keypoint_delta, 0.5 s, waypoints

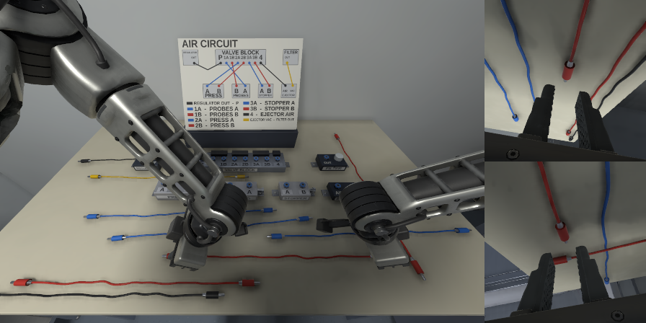R 309 414 144, 56 83 -1, 2 0 100, 24. L -145 413 144, -57 82 2, -4 0 -100, 24. Base. Head 0 45. Camera 476, 0 71 71, 100 0 0

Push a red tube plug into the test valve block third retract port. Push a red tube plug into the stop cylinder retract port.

R498554496533472504531472504 L500553502470474496466474496 B499500500
